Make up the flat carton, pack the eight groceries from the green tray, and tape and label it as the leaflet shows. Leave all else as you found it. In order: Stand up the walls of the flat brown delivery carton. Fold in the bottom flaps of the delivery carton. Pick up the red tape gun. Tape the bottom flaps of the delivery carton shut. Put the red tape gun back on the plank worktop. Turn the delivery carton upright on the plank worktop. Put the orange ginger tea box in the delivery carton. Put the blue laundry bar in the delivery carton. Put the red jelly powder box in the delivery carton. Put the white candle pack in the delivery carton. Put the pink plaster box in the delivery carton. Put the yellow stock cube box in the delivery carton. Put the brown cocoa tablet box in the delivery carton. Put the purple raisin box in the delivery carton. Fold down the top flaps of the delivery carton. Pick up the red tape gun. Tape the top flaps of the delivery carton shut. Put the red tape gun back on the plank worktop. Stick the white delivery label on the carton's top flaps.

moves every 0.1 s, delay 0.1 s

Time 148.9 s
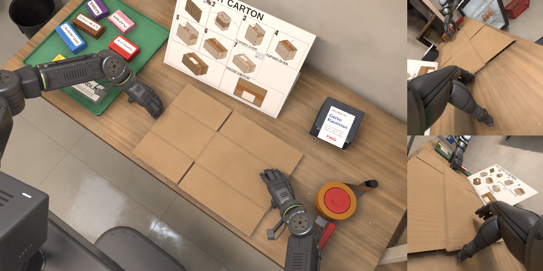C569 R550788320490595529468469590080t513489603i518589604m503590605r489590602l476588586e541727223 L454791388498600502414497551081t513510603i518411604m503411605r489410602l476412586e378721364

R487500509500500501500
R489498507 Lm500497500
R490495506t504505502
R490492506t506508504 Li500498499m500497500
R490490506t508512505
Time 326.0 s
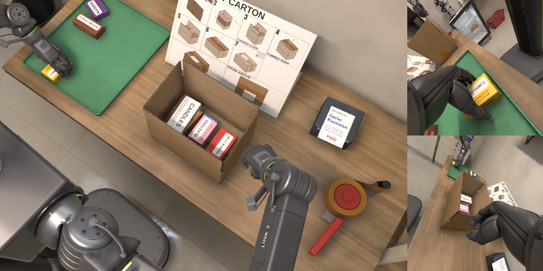C569 R530727318500600500456500590012t513527604i518552605m503552605r490552602l477554592e514687230 L381788423500600499421501562071t512502605i518419606m503419606r490418602l477422591e321700398

Lt500489500i500511500m500511500r500512500l500505500
Lt500500499i500499500m500500499r500505500l500499500
Lt500495500i500502500m500501500r500504500l500496499
Lt501488500i500505500m500502500r500501500
Lt501481498i500510499m500506499r500502500l500498499
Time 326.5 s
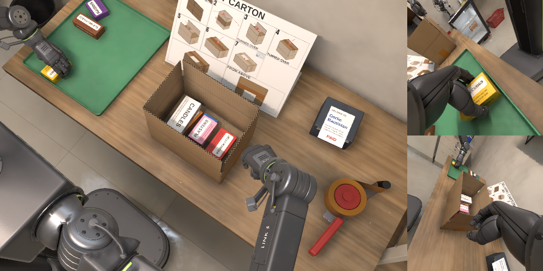C569 R530727318500600500456500590012t513527604i518552605m503552605r490552602l477554592e514687230 L380789422500600500421500562054t513494604i518427606m503427605r490430602l477426592e322701399

L499498500500499500500r500503500
L500492500t501482498i500510499m500506499
L500484500t500482498i500511499l500501500
L500471499
L501458498
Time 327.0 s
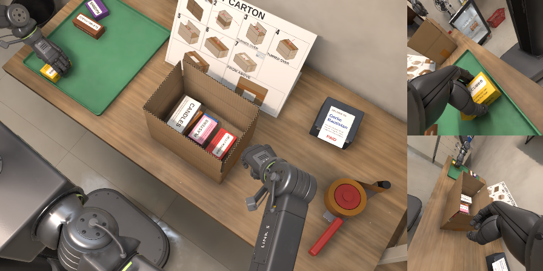C569 R530727318500600500456500590012t513527604i518552605m503552605r490552602l477554592e514687230 L380787423500600500421500561050t513492605i518429605m503429605r490430602l477426592e321700398

L511443495498499501500
L523433490495498502500
L541432481493499501500
L554436472491501500500
L566445464491504499500
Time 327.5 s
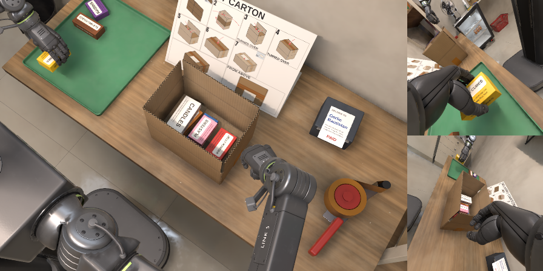C569 R530727318500600500456500590012t513527604i518552605m503552605r490552602l477554592e514687230 L389764419499600496420502560050t513492605i518429605m503429605r490430602l477427592e317694396

L573453459491506498500e532507524
L577460456492507497500e544509529
L580465456492508496500e551511530
L581468456494507495500e560510530
L583470456495507495500e567509528
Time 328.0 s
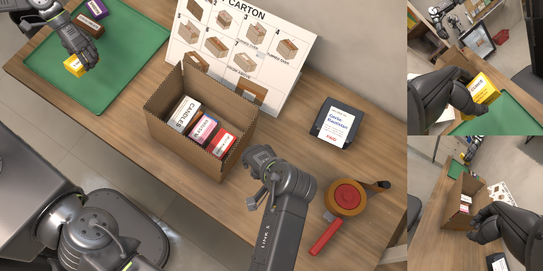C569 R530727318500600500456500590012t513527604i518552605m503552605r490552602l477554592e514687230 L418747403500599484425511566050t513492605i518429605m503429605r490430602l477427592e330696405

L584471457496505495500e572508524
L585472458497504495500e578503520
L586472459498502495500
L586473460500500495500t499482498l500501500
L586474459501498495500
